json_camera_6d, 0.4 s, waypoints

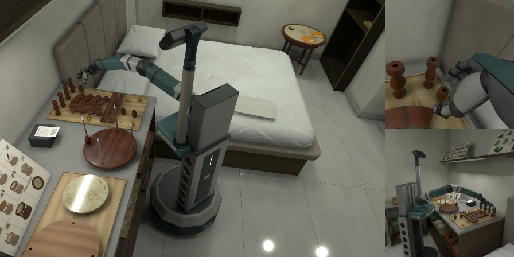R -751 -316 1836, -45 77 46, -57 -64 51, 50, tips 15 14 125, 24 80 126, 6 80 125. Base. Camera 2048, 11 -70 -71
{"arm": {"position": [-0.751, -0.316, 1.836], "rotation": [-0.686, 0.040, -0.727, -0.575, -0.643, 0.507], "gripper": 0.050, "thumb": [0.015, 0.014, 0.125], "index": [0.024, 0.080, 0.126], "middle": [0.006, 0.080, 0.125]}, "base": [0.000, 0.000, 0.000]}

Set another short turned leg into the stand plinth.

{"arm": {"position": [-0.758, -0.329, 1.875], "rotation": [-0.714, -0.082, -0.696, -0.487, -0.657, 0.576], "gripper": 0.050, "thumb": [0.015, 0.014, 0.125], "index": [0.024, 0.080, 0.126], "middle": [0.006, 0.080, 0.125]}, "base": [0.000, 0.000, 0.000]}
